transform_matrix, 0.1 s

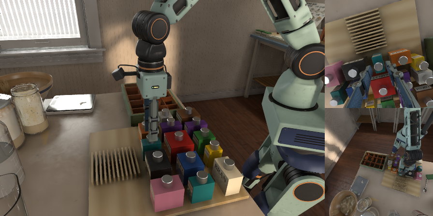R 450 257 112, 0 1 -100, 50 -86 0, 41. Base. Camera 291 762 480, 21 -85 -49, -97 -25 2
matrix: 0.864 0.503 0.003 0.450 0.503 -0.864 0.007 0.257 0.006 -0.004 -1.000 0.112; gripper: 0.041
base: 0.000 0.000 0.000

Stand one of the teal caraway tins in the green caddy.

matrix: 0.864 0.504 0.003 0.450 0.504 -0.864 0.007 0.257 0.006 -0.005 -1.000 0.098
